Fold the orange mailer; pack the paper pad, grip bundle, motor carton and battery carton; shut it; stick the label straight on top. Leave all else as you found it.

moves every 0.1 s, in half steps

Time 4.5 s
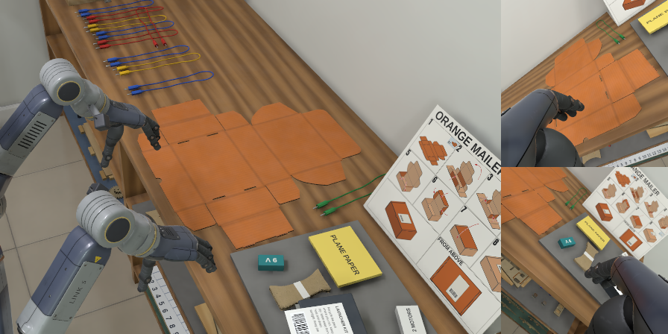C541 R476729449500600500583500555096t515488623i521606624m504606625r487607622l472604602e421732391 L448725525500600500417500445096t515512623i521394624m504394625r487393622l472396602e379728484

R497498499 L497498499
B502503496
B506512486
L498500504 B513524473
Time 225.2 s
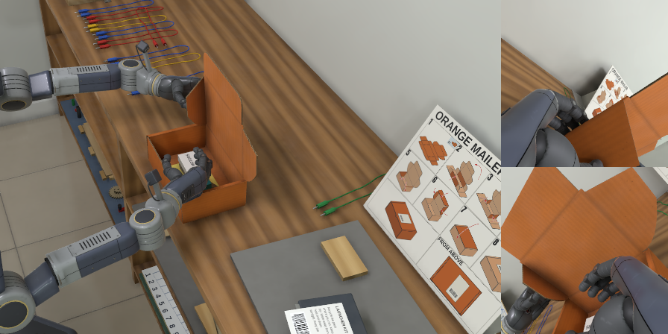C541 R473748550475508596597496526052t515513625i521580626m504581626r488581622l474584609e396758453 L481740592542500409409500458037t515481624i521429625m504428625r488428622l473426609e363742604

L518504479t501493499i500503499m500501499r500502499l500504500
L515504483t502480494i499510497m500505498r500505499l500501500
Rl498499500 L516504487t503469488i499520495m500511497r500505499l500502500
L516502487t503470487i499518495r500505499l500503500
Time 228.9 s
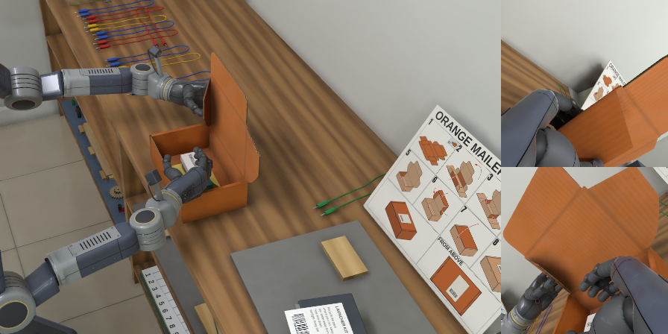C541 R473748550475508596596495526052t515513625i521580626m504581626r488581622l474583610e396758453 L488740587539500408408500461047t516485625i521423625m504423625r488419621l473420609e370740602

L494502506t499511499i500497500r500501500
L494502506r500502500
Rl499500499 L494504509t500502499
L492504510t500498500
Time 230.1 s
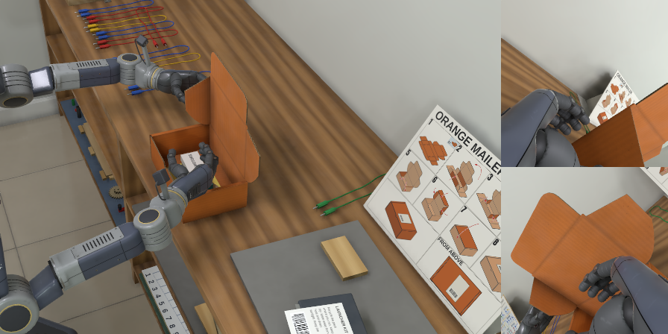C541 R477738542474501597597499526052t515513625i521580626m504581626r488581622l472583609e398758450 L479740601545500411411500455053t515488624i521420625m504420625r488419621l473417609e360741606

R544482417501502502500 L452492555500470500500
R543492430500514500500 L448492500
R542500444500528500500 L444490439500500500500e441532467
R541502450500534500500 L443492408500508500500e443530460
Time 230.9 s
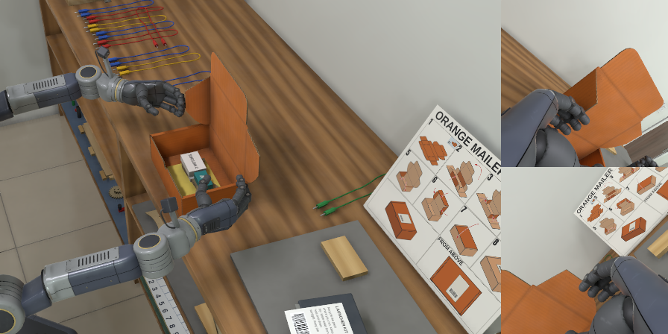C541 R498737516510500599599500490052t515513625i521580626m504581626r488581622l472583610e393759450 L462738581552500415415499448052t515487624i521420625m504420625r488419621l473417609e339754591

R543502453500534500500 L521522418e512512474
R542504454500534500500 L518536443501502497500e514510477
R543504463500532500500 L513546468e512508478
R553508509500518500500 L506544487500500500500
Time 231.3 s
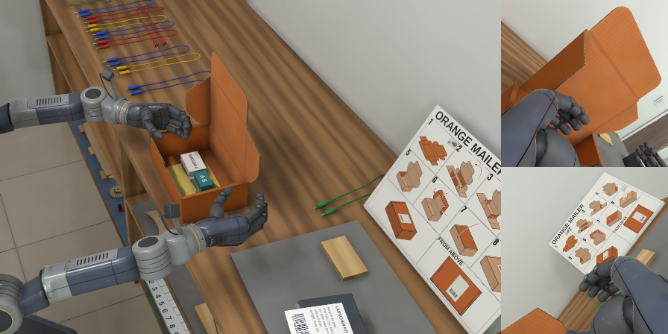C541 R509738507535500594594500465052t515513625i521580626m504581626r488581622l472583610e393759451 L466745568552500414414500448052t515487624i521420625m504420625r488419621l473417609e341756585

R564510551500504500500 L501538497
R569512563500490500500 L500534500l499500500
R567512557498482501500
R563510554498480501500
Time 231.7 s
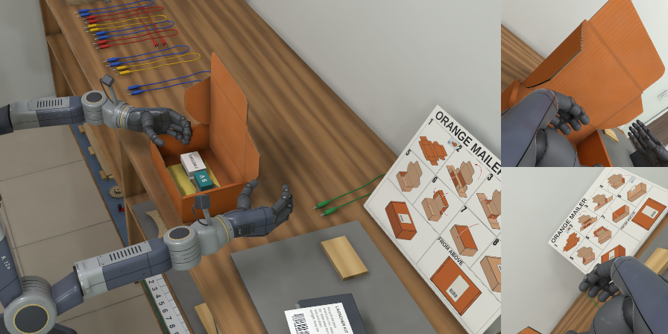C541 R523739517530500595595500470052t515513625i521580626m504581626r488581622l472583610e412753447 L466747567552506415414503449052t515487624i521420625m504420625r488419621l473417609e342756585

R551506560500482500500
R526502562500488500500
R496502560 Ll499500499
R487502542
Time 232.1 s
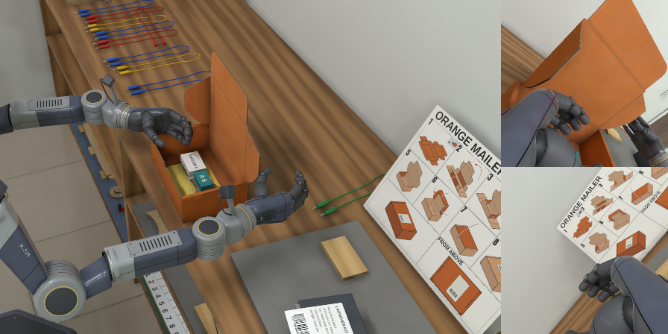C541 R528740529521500598598500479052t515513625i521580626m504581626r488581622l472583610e421749454 L467747567552507415415504448052t515487624i521420625m504420625r488419621l473417609e341756586

R491500520
Ll498500500
Rt499497500
Ll499501501
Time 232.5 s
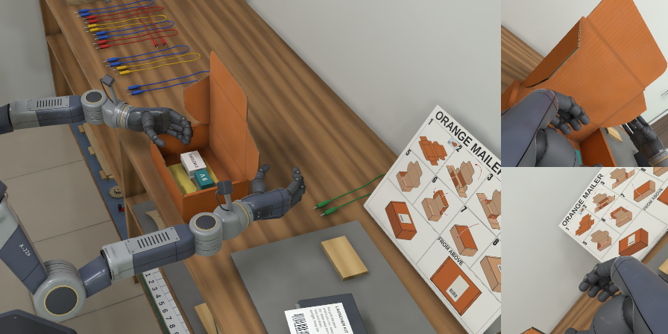C541 R528740530521500598598500479050t516516625i521580626m504581626r488581622l472583610e421749454 L466748568552508415415504448052t515487624i521420625m504420625r488419621l472417609e341756586

R493504507498504501500 L497524502
R482504502498510501500t498496499i500500499 L497528502
R477506501498514501500t498495499e472514487 L496532505l499500500
R477506501498516501500e469516496 L494534506480500499500
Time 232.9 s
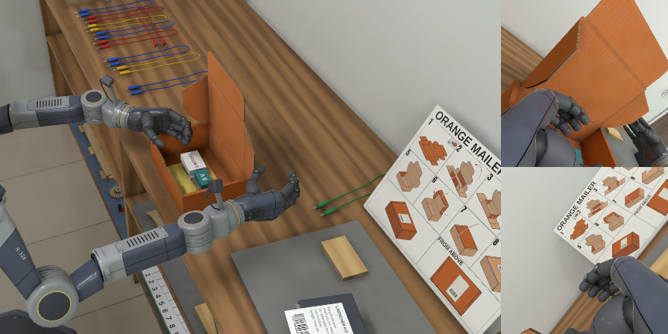C541 R525740529529501596596501471051t516515624i521580625m504581626r488581622l472583610e418751452 L466748568552509415415505448052t515487624i521420625m504420625r488419621l473418609e341756586

R475496506501516497500t497495500e463520512 L494536506
R475488509502516496500e450528544
R476498504502516499500t497496500e437532569
R478508500500518500500t498495500e435526573
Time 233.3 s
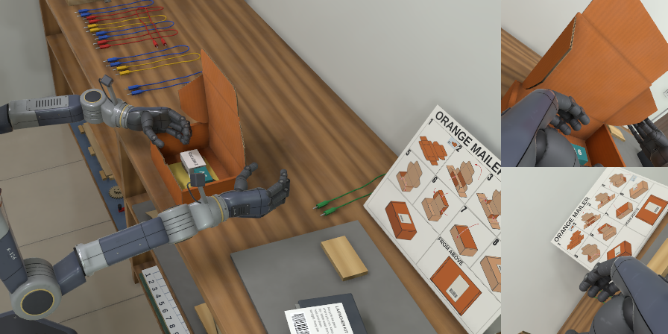C541 R520739528541499591591500459052t514514624i521580625m504581626r488581622l472583610e408756460 L466748568552510416415506448052t515487624i521420625m504420625r488419621l473417609e341756586

R479512497498520501500e440518565
R482506497498518501500
R483508496499516503500
R486504500500516500500
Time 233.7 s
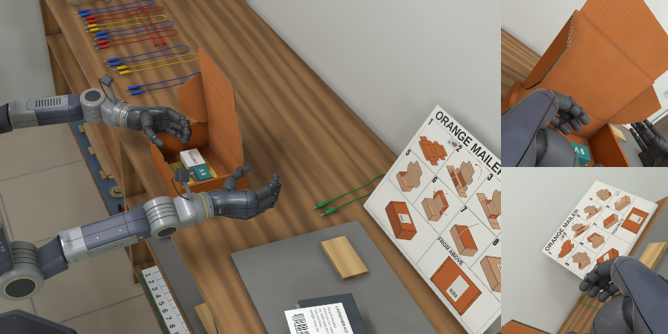C541 R516739526552499585585500448053t514513624i521580625m504581626r488581622l472583610e397759473 L466748569553511416415505447052t515487624i521420625m504420625r488419621l473417609e341756586

R484504501500514500500t500497500
R484502501500514500500
R485500503498516501500
R484502505498518501500
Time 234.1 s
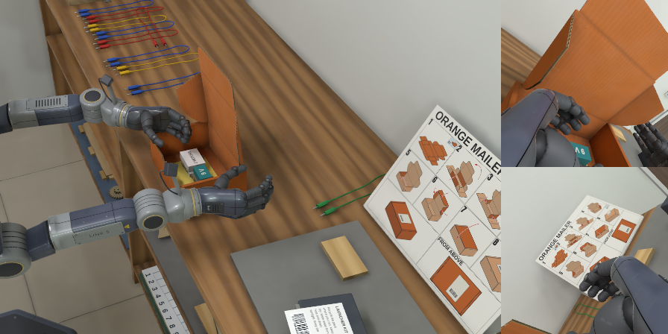C541 R513739525562499578578499438053t514513624i521580625m504581626r488581622l472583610e388757484 L466748569553510416415505447052t515487624i521420625m504420625r488419621l473417609e341756586

R483504506500518500500t501497501
R480508510501516502500
R474508519499518503500 Ll499500500
R470506527499516503500
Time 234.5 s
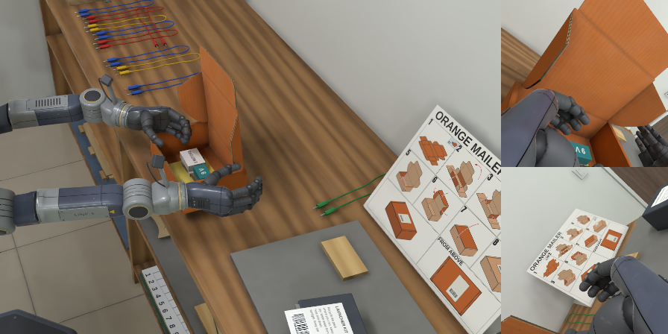C541 R508740527572499569569500428050t516515625i521580625m504581626r488581622l472583610e378749503 L466748569553510416415505447052t515487624i521420625m504420625r488419621l472417609e341756586

R479506530498500501500
R494502523500484500500
R506500513500476500500t499494500
R512498507500474500500t499494499 L502532489
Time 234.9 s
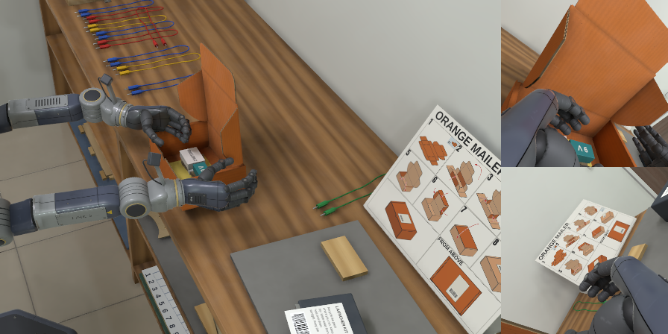C541 R506739531564499577577499436052t515514625i521580625m504581626r488581622l472583610e377752498 L466748570553510416415505447052t515487624i521420625m504420625r488419621l472417609e341756586

R509502506500474500500
R505502508500478500500
R503506508498482501500
R504504507498484501500
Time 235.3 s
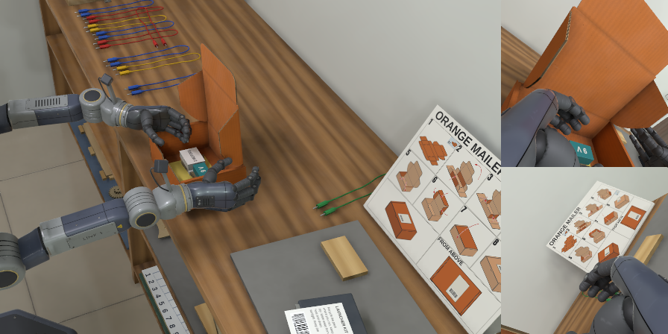C541 R506740532551500586586499449053t514512624i521580625m504581626r488581622l472583610e386759478 L466748570554510416416505446052t515487624i521420625m504420625r488419621l472417609e341756586

R504504507500484500500
R504504507501484502500
R506506506501484502500t501497500
R505504508500482500500
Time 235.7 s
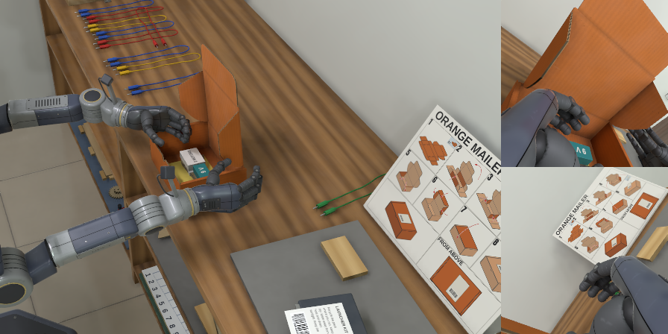C541 R506740533541499591591500459053t515512624i521580625m504581626r488581622l472583610e392760469 L466748569554510416416505447052t515487624i521420625m504420625r488419621l472417609e341756586

R505502508498480501500
R506502510498478501500
R508504512500472500500t501498501e540492470
R508502512500466500500t500498501e546490472
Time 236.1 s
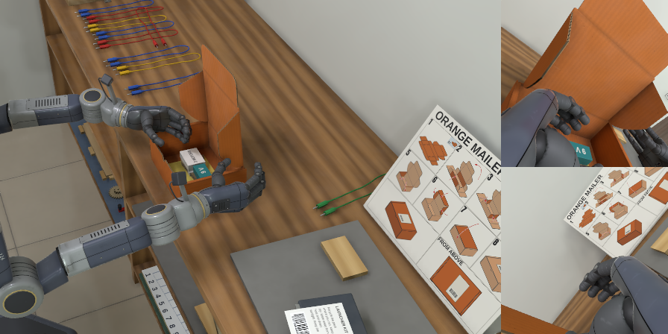C541 R507740535523500597597500477053t515513624i521580625m504581626r488581622l472583610e399759463 L466748569553510416416505447052t515487624i521420625m504420625r488419621l472417609e341756586

R506502513500464500500
R504502517500462500500 Ll500500501
R505502516500464500500
R505502516500464500500t500496500
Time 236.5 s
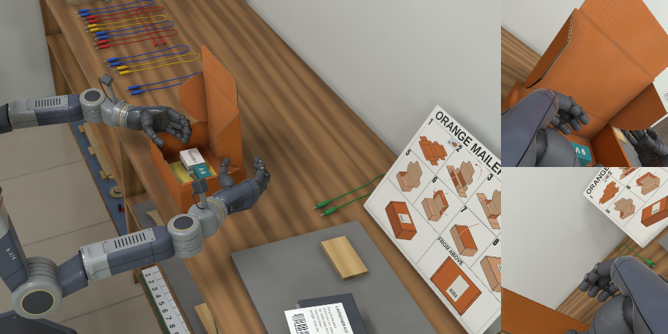C541 R506740537496499600600500504051t515514625i521580625m504581626r488581622l472583610e409756460 L466748569554510416416505447052t515487624i521420625m504420625r488419621l472417610e341756586

R504502517498464501500 Ll500499500
R505502518498464501500 Ll500498499
R505502518500464500500t500496500
R500502519500468500500
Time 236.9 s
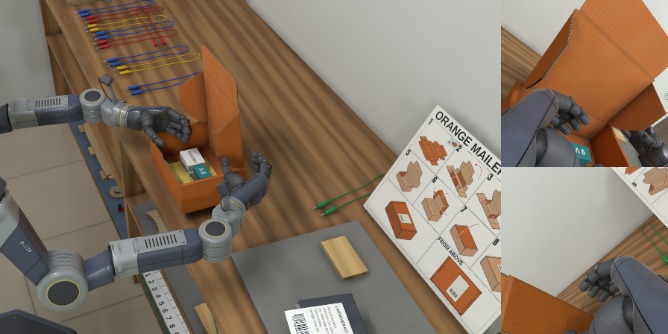C541 R506740540469499595595499531052t515513625i521580625m504581626r488581622l472583610e422749460 L466748569554509416416505447052t515487624i521420625m504420625r488419621l473415609e341756586

R496502519498476501500 Ll499501500
R488502522497484499500 Ll499502500
R482502524t500497499 Ll499503500
R485504521
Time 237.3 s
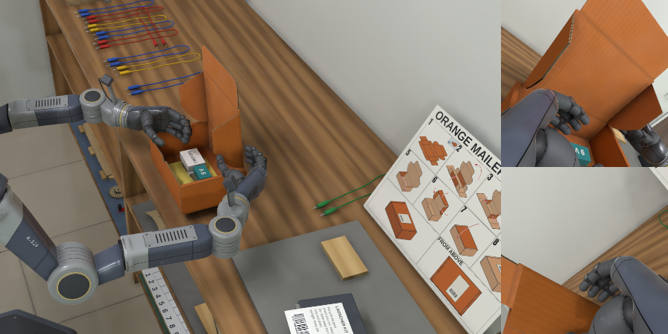C541 R502740544459500591591499541054t515511624i521580625m504581626r488581622l472583610e427746462 L466748569554509416416505447052t515487624i521420625m504420625r488419621l472418609e341756586

R493504514
Rt500499500
Rt500500501
hold
R502502503t500501500 L500534493
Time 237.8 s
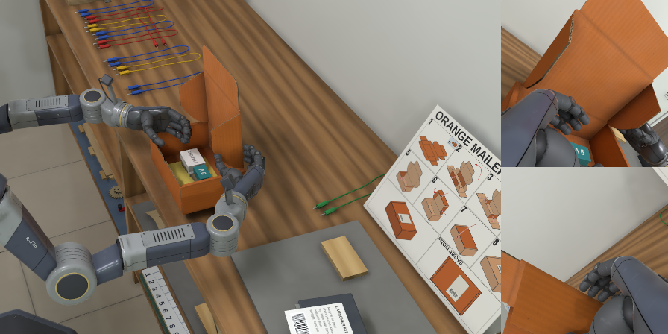C541 R502740544460500591591500540054t515511624i521580625m504581626r488581622l472583610e426747462 L466748569553510416416505447052t515487624i521420625m504420625r488419621l472418609e341756586

R505502504t500501500 L501534490
R508502505m499499499 L501534487l500499500
R509502506t501501500 L504534483
L503534482
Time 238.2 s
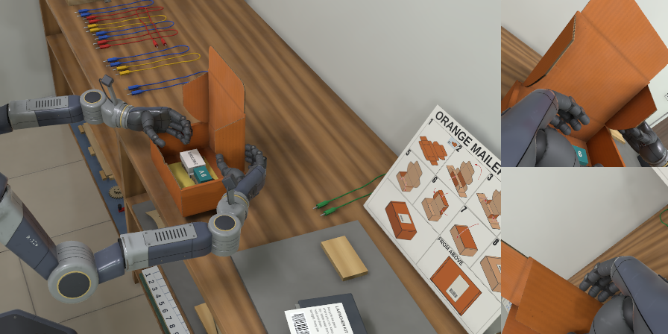C541 R503740545459501591591500541054t514512624i521581625m503580625r488581622l472583610e427746462 L466748568554509416416504446052t515487624i521420625m504420625r488419621l472417609e341756586

R505502504501500502500t502502500 L504536481
L504536481
R502500503
Rm501500500r500498500l500499500
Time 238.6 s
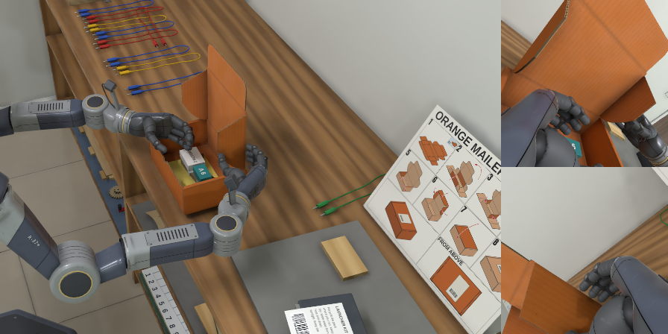C541 R504740545459500591591500541052t515513624i521581625m503580625r488581622l472583610e427746462 L468750565553508416415502447052t515487624i521420625m504420625r488419621l473417609e342756585

Rr499500500
hold
Rr500501500
Rm500500501
